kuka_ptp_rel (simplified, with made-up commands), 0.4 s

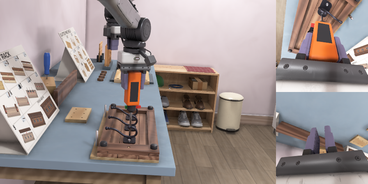R joints -46 61 -39 136 1 -65 28, 20 -290 229, 0 0 -100, -64 77 0, 15. L joints 7 70 -122 124 -28 -58 45, -90 350 202, 0 0 -100, 95 31 0, 42. Torso joints 764. Base. Camera -96 1432 462, -1 -97 -25, -100 0 6

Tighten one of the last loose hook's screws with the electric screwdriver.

R: PTP_REL {A1 0.08, A2 -0.13, A3 -0.05, A4 -0.03, A5 0.00, A6 -0.05, A7 -0.07}
L: PTP_REL {A1 -0.50, A2 0.54, A3 0.50, A4 0.46, A5 -0.27, A6 -0.02, A7 1.94}
L: GRIP(32.0)
